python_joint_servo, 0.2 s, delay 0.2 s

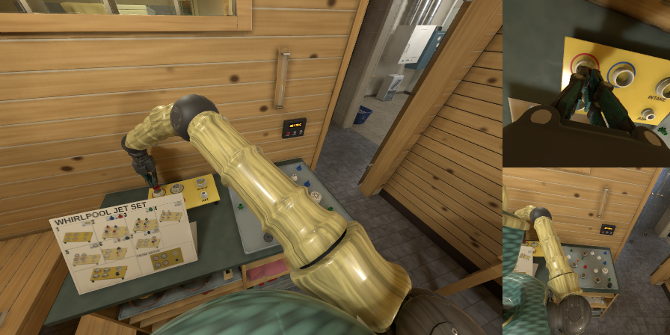R joints 110 -17 29 52 -24 -61 44, 890 210 139, -1 0 -100, -10 -100 0, 6. Torso joints 715. Base. Head -22 40. Camera 130 -32 753, 71 -28 -64, -37 -93 0
arm.servo_j([1.917, -0.300, 0.503, 0.915, -0.425, -1.058, 0.774])
arm.gripper.move(0.006)
torso.move(0.715)
base.move(0.000, 0.000, 0.000)
head.move(-0.379, 0.698)

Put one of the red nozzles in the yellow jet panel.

arm.servo_j([1.905, -0.304, 0.498, 0.908, -0.429, -1.047, 0.774])
arm.gripper.move(0.000)
head.move(-0.376, 0.698)
